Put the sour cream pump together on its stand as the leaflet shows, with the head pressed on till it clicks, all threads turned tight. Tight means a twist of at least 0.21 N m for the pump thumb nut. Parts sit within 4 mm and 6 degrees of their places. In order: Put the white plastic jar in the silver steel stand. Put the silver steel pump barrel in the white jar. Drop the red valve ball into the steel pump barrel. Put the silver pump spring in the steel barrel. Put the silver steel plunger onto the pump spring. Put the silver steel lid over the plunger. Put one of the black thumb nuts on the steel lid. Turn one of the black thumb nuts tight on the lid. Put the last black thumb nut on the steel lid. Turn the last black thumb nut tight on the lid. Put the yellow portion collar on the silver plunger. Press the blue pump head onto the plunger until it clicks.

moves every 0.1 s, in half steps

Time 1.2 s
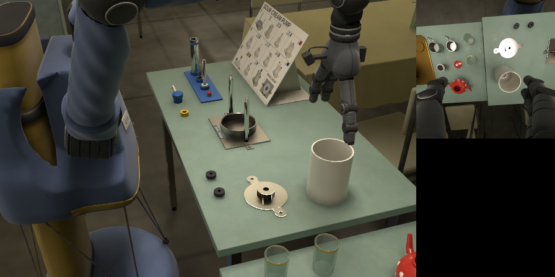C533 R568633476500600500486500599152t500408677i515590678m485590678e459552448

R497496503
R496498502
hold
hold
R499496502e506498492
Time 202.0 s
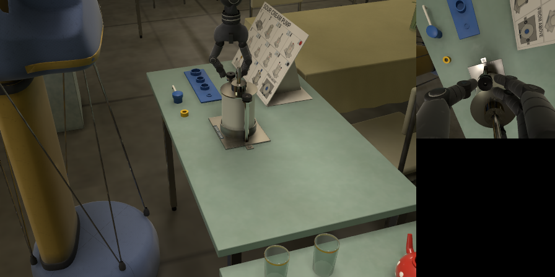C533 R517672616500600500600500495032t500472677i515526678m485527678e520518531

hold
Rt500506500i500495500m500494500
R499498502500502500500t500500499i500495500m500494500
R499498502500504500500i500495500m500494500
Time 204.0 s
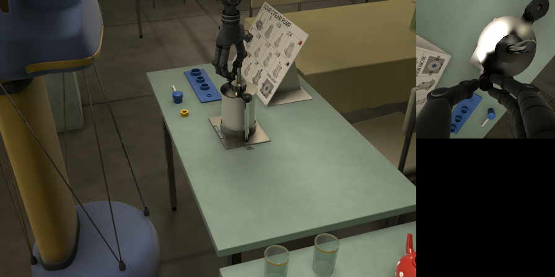C533 R516672617500600500429500429018t500476676i515518678m485516677e523532523

R500496497497598500500
R500496497497598500500e503524484
R500496497498598499500e501518486
R498496496498598499500
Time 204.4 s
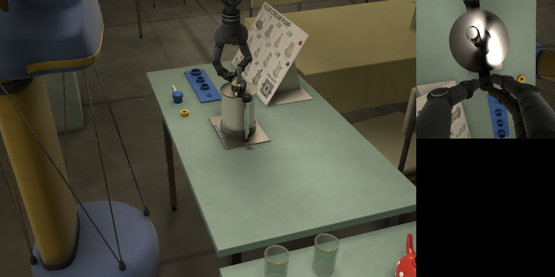C533 R517672617500600500400500503018t500477676i515519678m485517677e523537521

R498496496498598499500e500518487
R498496496499600502500
R495496496499598502500e500518484
R495496496498598499500
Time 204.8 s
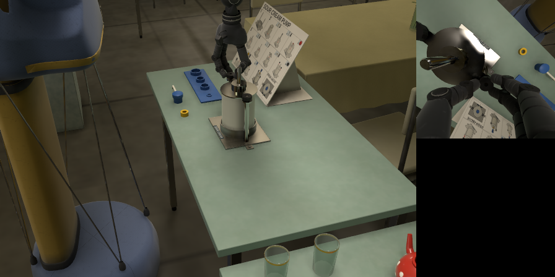C533 R517673616500600500428500569018t500477676i515519678m485517677e523540519

R494496498498598499500e501516493
R496496499499598502500
R496496499499598502500e499516492
R496496499498598499500
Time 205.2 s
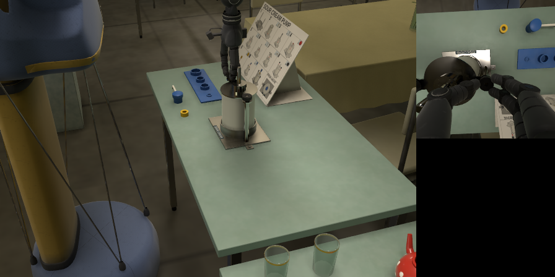C533 R517673616500600500484500599018t500478676i515520678m485517677e523544518

R494496501498598499500t500518493i500485494m500488496
R494496501500598500500e499518492
R496496502499598502500
R496496502499598502500
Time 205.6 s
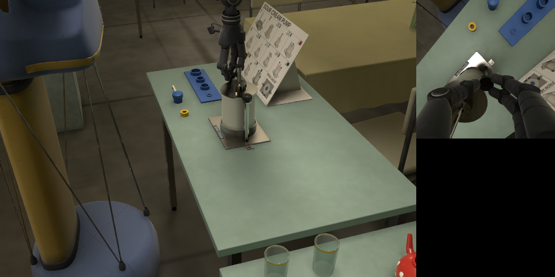C533 R517673616500600500561500579018t500477676i515520678m485517677e524547517

R497496503498598499500e501518493
R497496503498584499500
R497496503500548500500
R499496502500516500500
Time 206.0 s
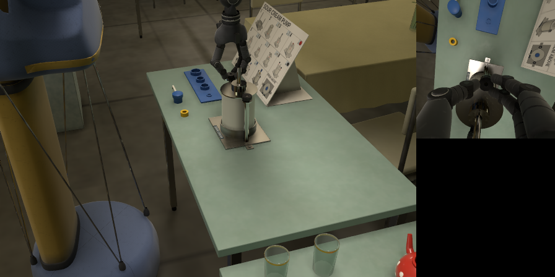C533 R517673616500600500591500541018t500477676i515520678m485516677e524550516

hold
hold
Rt500512496i500490497m500493498
R497496503t500503499i500498499m500498499
R497496503500498500500t500499500i500501500m500501500
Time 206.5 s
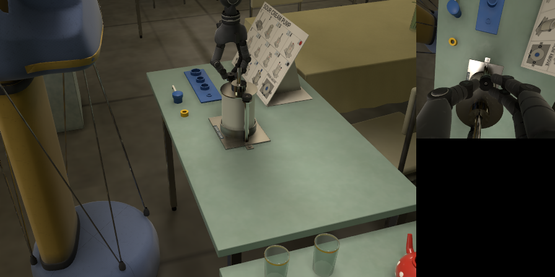C533 R517673616500600500591500541020t500476677i515520678m485517678e524550516

R497496503500494500500t500498500i500502500m500502500
R497494503500482500500t500497500i500503500m500503500
R497492503500466500500t500497500i500504500m500504500e498490496
R497492503500440500500e497482503
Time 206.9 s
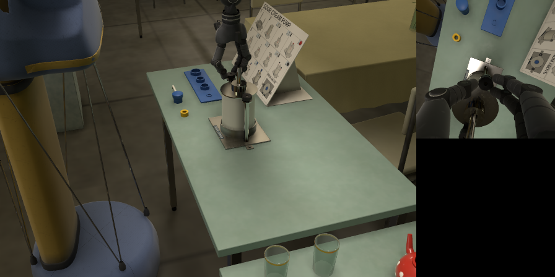C533 R517672616500600500582500558027t500472677i515524678m485521678e524549516

R496494502500416500500i500503500m500505500e497482503
R496494502500404500500t500501500m500505500
R499496502500402500500t500501500
R499498502500402500500e499490502
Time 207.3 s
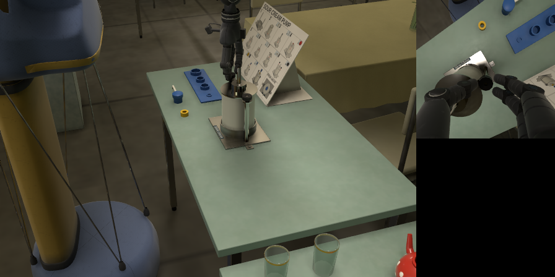C533 R517671616500600500524500597031t500473677i515526678m485526678e524546517

R499498502500402500500t500499500
R497496503500402500500t500499500e499484502
R497498500500402500500
R497496500500400500500e497484503
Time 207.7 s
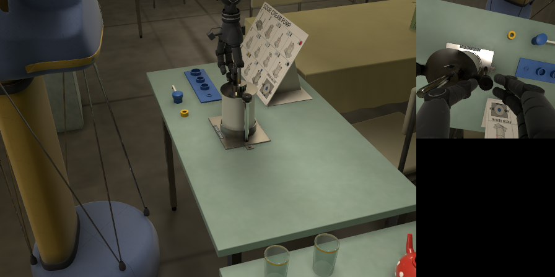C533 R517671616500600499453500588032t500472677i515526678m485526678e523542519

R497498503500402500500
R497498503500402500500e499486502
R497498500500402500500
R499496502500402500500e497482503
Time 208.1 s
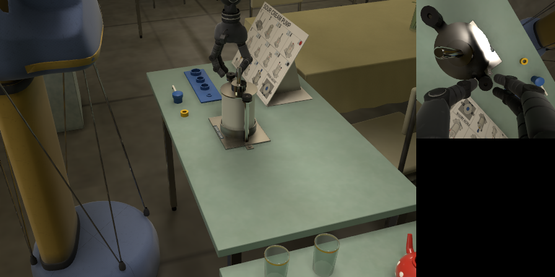C533 R517671616500600499409500542032t500472677i515526678m485526678e523539520

R497498503500402500500
R497498503500402500500e499486502
R499496502500402500500e497484503
R497496500500402500500
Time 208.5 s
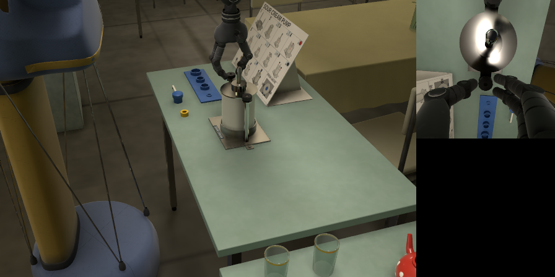C533 R517671616500600499407500462032t500472677i515526678m485526678e523534522

R496498502502402501500e496484502
R497498503502400501500
R499496502501402498500
R497496500501402498500e496482505
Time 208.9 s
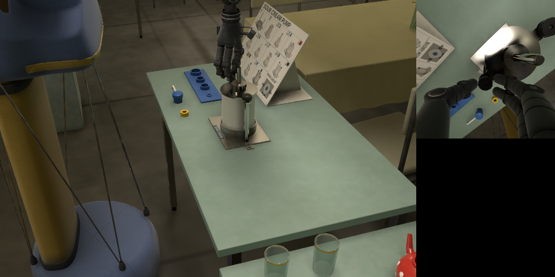C533 R517671616500600500457500410032t500472677i515526678m485526678e522531524

R497498500500402500500
R497498503500402500500
R497498503500402500500e497484503
R497498500500402500500
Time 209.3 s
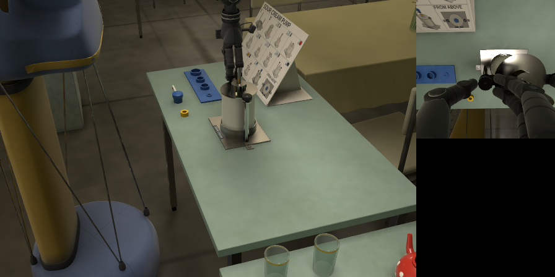C533 R517671616500600499529499404032t500472677i515526678m485526678e522526526

R497500500500402500500e497482507
R497500503502402501500
R497500503502402501500e497484507
R497500500500402500500
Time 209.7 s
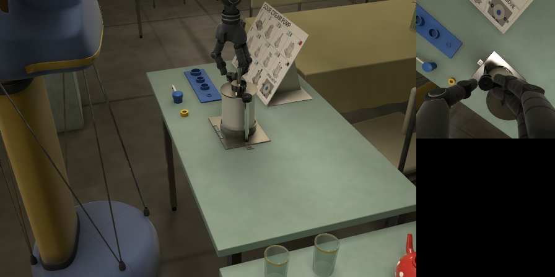C533 R517672616500600500585500448032t500472677i515526678m485526678e521522529

R499500502500402500500
R499500502500412500500e498488509
R499498502500450500500
hold
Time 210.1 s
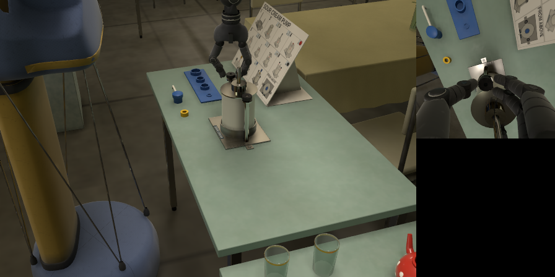C533 R517672616500600499600500495032t500472677i515526678m485526678e521519532

hold
Rt500502500i500499500m500499500
Rt500505500i500495500m500496500
Rt500505500
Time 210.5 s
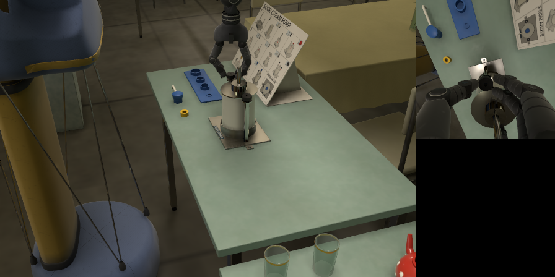C533 R517672616500600499600500495027t500474677i515524678m485524678e521519532

R496498502500502500500t500502500i500495500m500496500
R497498503500504500500t500499500i500495500m500496500
R499498502500508500500i500495500m500496500
R499498502500522500500i500501500m500496501
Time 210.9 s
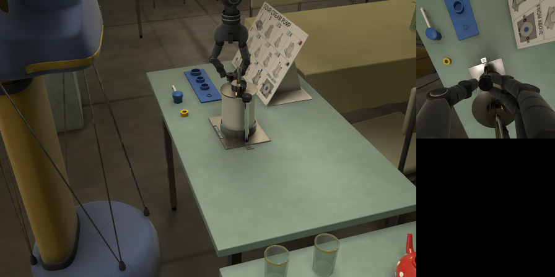C533 R517672616500600499599500490023t500474677i515519678m485520678e521519531

R496498502500540500500m500495500
R496498502498566499500t500502499i500498499m500500499e503514490
R497498503498586499500t500509497i500492498m500495498
R497498503498596499500t500515495i500487496m500490496e504522485
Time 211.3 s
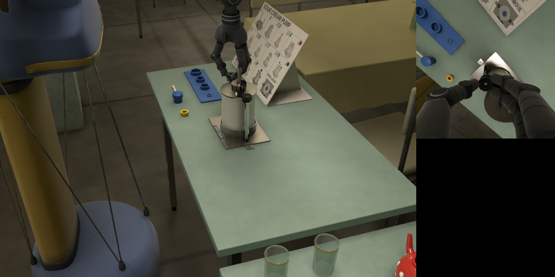C533 R517673616500600499581500441021t500475676i515519678m485519678e521522530

R499498502500598500500t500519493i500485495m500485495
R499496502500598500500e502522481
R497496500498598499500
R499498502498596499500
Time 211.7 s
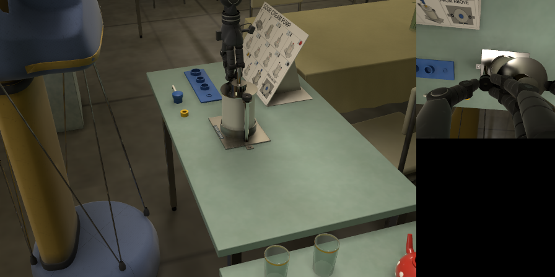C533 R517673616500600499521500402019t500476676i515518678m485517678e522527527

R499498502498596499500e504524483
R499496502500598500500e501518486
R499498502500598500500
R497498500498598499500
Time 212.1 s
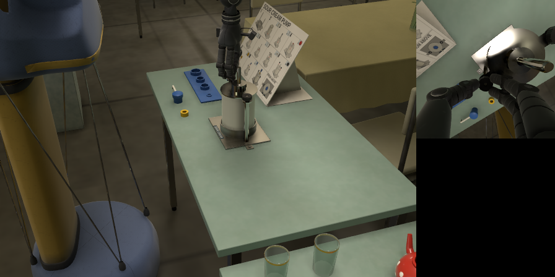C533 R517673616500600500451500413019t500476676i515518678m485517678e523531524

R497496500498598499500e502520488
R499496502498598499500
R497498500500598500500e500518487
R498498499500598500500
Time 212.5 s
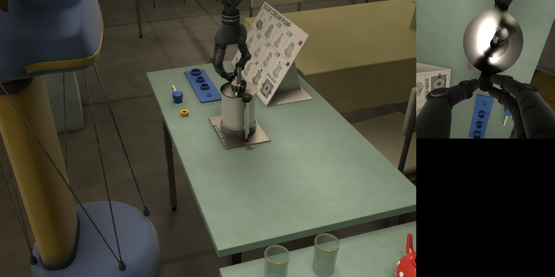C533 R517673617500600500408500460019t500476676i515518678m485517678e523535522

R498496499500596500500
R497496500497596500500e502520491
R497498500497598500500
R497498500498598499500e502520488
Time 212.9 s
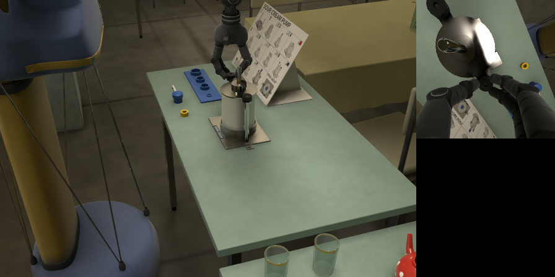C533 R517673617500600500405500530019t500476676i515518678m485517678e523539521

R497496500500598500500
R497496500500598500500e499514492
R496498499500598500500
R496498499497596500500
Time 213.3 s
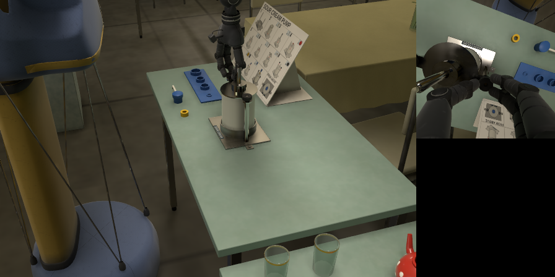C533 R517673616500600500450500586019t500476676i515518678m485517678e523543518

R497496500497596500500e502520491
R497496500500598500500e499516492
R496498502500598500500
R496498502500598500500e499516492
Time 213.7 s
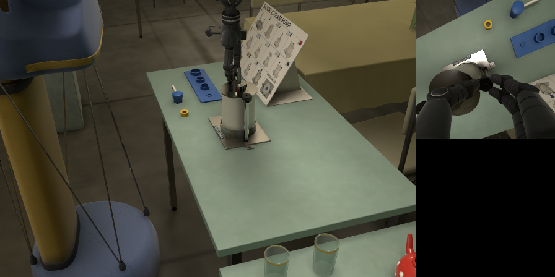C533 R517673616500600500519500598019t500477676i515518678m485518678e524547517

R496496502498598499500
R496496502497598500500
R497498500499596502500e499518492
R497496500500586500500i500485494
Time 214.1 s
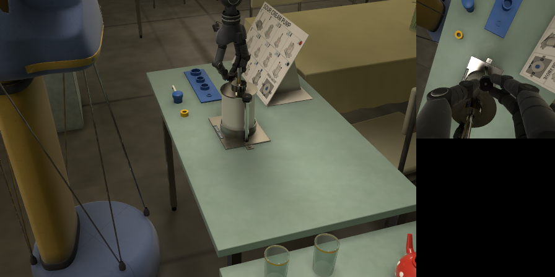C533 R517673616500600500584500554019t500476676i515518678m485517678e524550516

R496496502500550500500
hold
Rt500517494m500487495
Rt500512496i500489496m500491496
hold
Rt500511496i500490496m500492497
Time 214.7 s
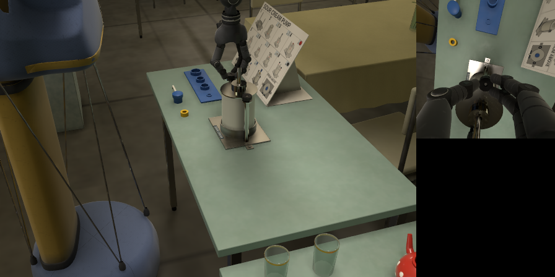C533 R517673616500600500591500542019t500476676i515518678m485518678e524551516

Rt500505499i500495499m500496499
Rt500499500i500501500m500500501
R497496500500498500500t500498500i500501500m500501500
R497498500500496500500t500497500i500503500m500502500
R496496502500486500500t500497499i500503499m500503499
R497494503500474500500t500497500i500507500m500507500
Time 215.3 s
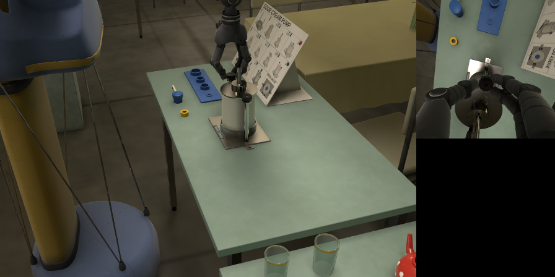C533 R516673616500600500589500546026t500473677i515522679m485521678e524551516

R499492502500448500500t500499500i500506500m500508500e498488499
R499494502500422500500i500503500m500505500e498482499
R497494503500406500500m500501500
R497496503500402500500
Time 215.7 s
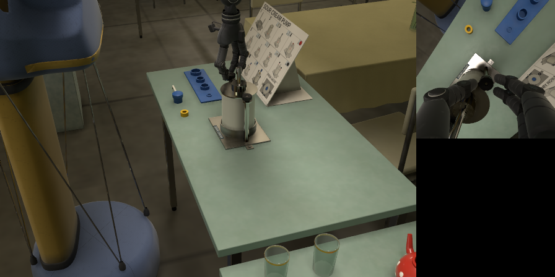C533 R516672616500600500554501584033t500472676i515527678m485527678e524547517

R499496502501402498500e497486500
R497498500501402498500
R497498500500402500500e498484506
R497498503500402500500
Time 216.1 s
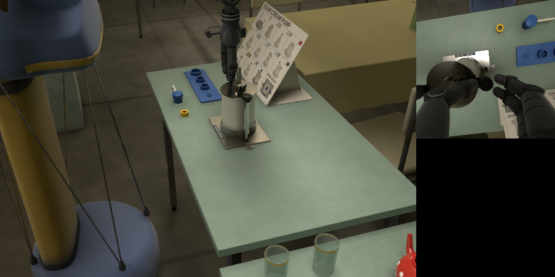C533 R516672616500600500493500600032t500472677i515527678m485527678e524544518

R499496502500400500500
R499496502500400500500e498486499
R497498503500402500500
R497498503500402500500e499484504
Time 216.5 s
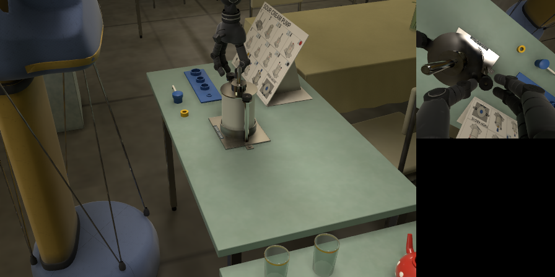C533 R517671616500600500427500569032t500472677i515527678m485527678e523540519

R497498500500402500500
R497496500500402500500e497484500
R496498502500402500500
R497496503500402500500e497482503
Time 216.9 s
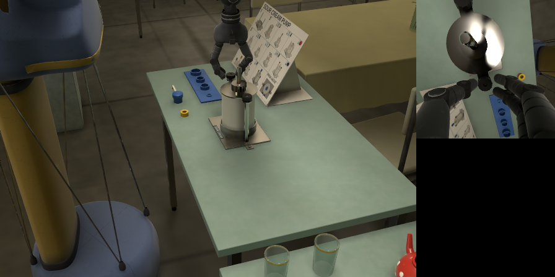C533 R516672616500600499400500493032t500472677i515527678m485527678e523537521

R499496502500400500500
R499498502501400498500e497484500
R496498502502402501500
R497496503500402500500e498482506
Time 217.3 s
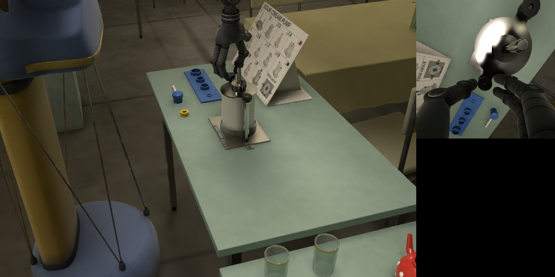C533 R516672616500600499431500428032t500472677i515527678m485527678e523533523

R499498502500402500500
R499498502500402500500e497484503
R497498500502402501500
R496500502502400501500e496482505
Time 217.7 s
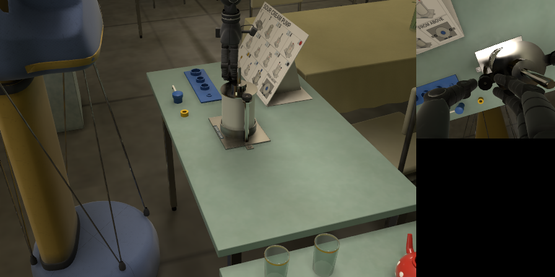C533 R517672616500600499497499400032t500472677i515527678m485527678e522529525

R497500500500400500500
R497500503501402498500
R497500503500402500500e498484509
R499500502500402500500
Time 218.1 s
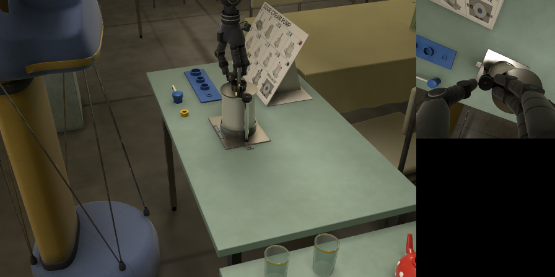C533 R516672616500600499565499424032t500472677i515527678m485527678e522525528

R499500502500410500500
R497500500500446500500e499492502
hold
R496498502500498500500
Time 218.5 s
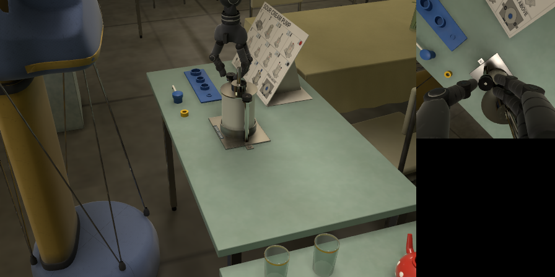C533 R517673616500600499591499458032t500472677i515527678m485527678e521522530

hold
Rt500505500i500494500m500495500
hold
R499496502500502500500t500505500i500494500m500494500
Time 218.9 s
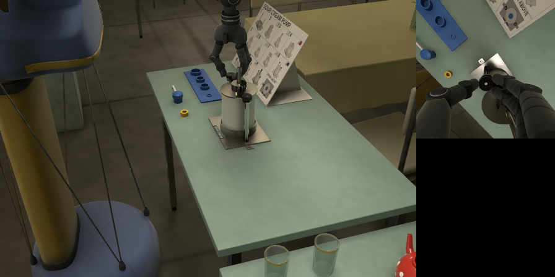C533 R516673616500600499591500458025t500475677i515522678m485523678e521522530

Rt500499500i500494500m500494500
R499498502500502500500i500499500m500494500
R499498502500504500500m500494500
R497498503500508500500t500501499i500498499m500499499
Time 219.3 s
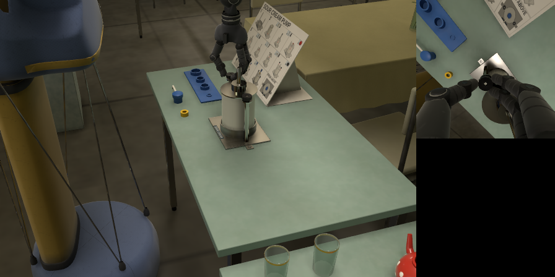C533 R517673616500600499590500456024t500473677i515521679m485517679e521522529

R496498502500524500500t500510497i500491497m500494497
R496498502500544500500t500515495i500488496m500490496
R496498502500568500500t500512496i500490497m500491497e502516488
R499496502498586499500t500514495i500488496m500488496
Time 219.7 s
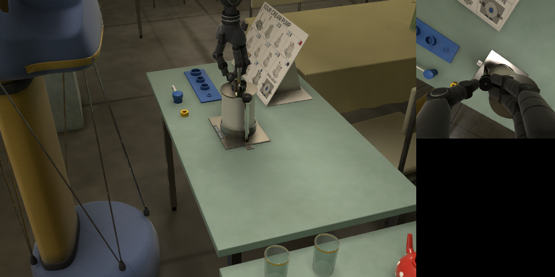C533 R516673616500600500572500430020t500476676i515519678m485517678e522524528

R499496502498594499500t500517494i500486495m500487495
R499498502500596500500t500519493i500485494m500485494e502524481
R499496502500598500500t500521491i500483493m500484493
R499496502498598499500t500522491m500483493
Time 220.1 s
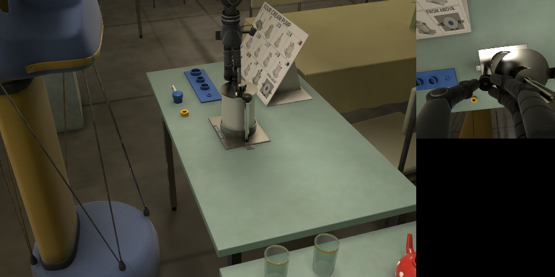C533 R516673616500600500500500400019t500476676i515518678m485516677e522529525

R499496502498596499500e503520487
R499496502498596499500
R497496500500598500500e500520487
R498496499500598500500
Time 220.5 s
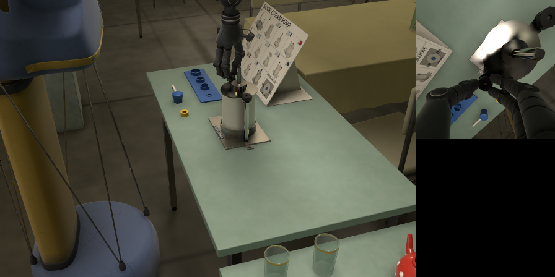C533 R516673617500600500434500425019t500476676i515518678m485516677e523533523

R498496499498596499500
R498496499498596499500e502520488
R498496499500596500500
R498496499499590502500e500516490
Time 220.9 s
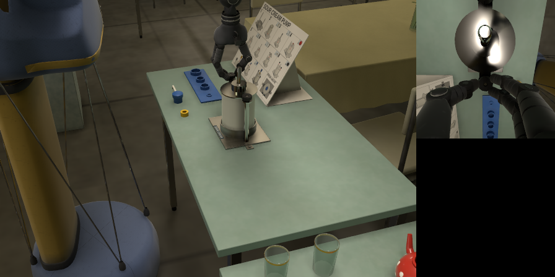C533 R517673617500600500401500487019t500476676i515518678m485516678e523537521

R498496499497580500500
R497496500498572499500
R497496497500564500500
R497496497500556500500e498506493
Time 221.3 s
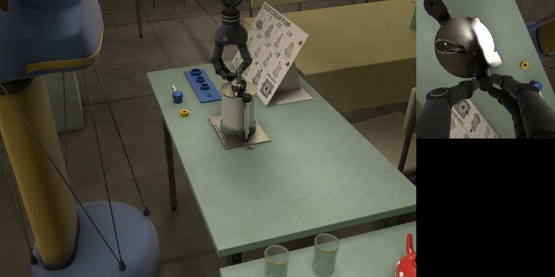C533 R517673617500600500407500537018t500476676i515518678m485517678e523540520

R497496497497548500500
R496496499497542500500
R496496499500538500500
R496496499500536500500
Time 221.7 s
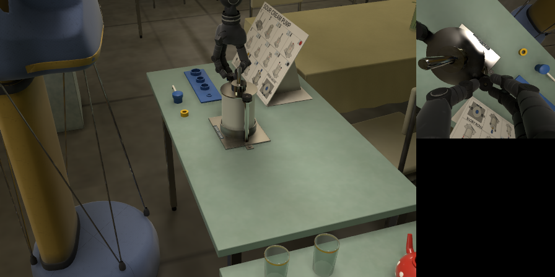C533 R517673617500600500423500564018t500476676i515518678m485516678e523541519

R496496499500534500500
R496496499498534499500
R496496499498534499500
R496496499499534502500e499504494
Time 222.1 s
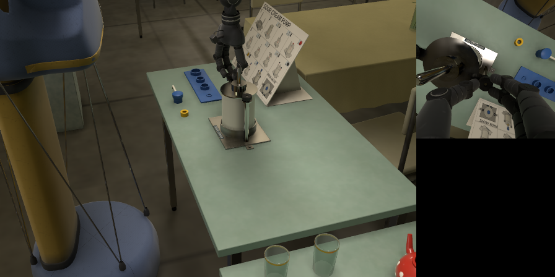C533 R517673617500600500442500582018t500476676i515518678m485517678e524543519

R496496499499534502500
R496496499500534500500
R496496499500534500500
R496496499498534499500
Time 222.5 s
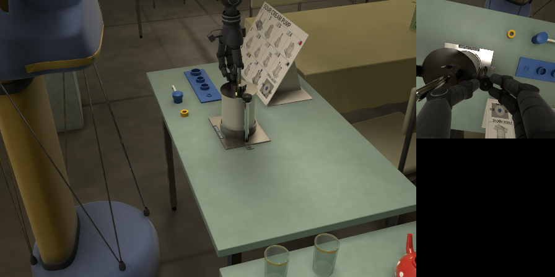C533 R517673616500600500465500594018t500476676i515518678m485517678e524544518

R496496499498534499500
R494496501499534502500e499504494
R494496501499536502500
R494496501500536500500
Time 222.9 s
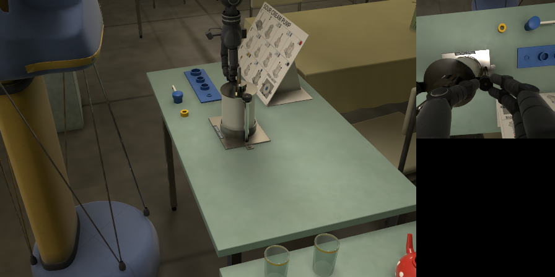C533 R517673616500600500487500599018t500476676i515518678m485517678e524545518

R494496501500534500500
R494496501500534500500
R494496501498534499500e500502497
R496496502497530500500
